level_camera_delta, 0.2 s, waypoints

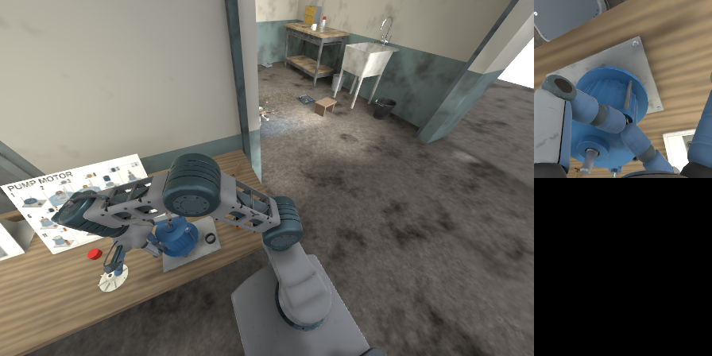R -377 601 248, 13 98 14, -73 0 69, 1, tips 0 -10 128, 126 0 136, 0 11 128, -126 0 136. Base. Camera 734, 0 74 67, 100 0 0

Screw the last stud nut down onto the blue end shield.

R500500500500528500499t500508491i501500499m500486485r501500500 B500500500
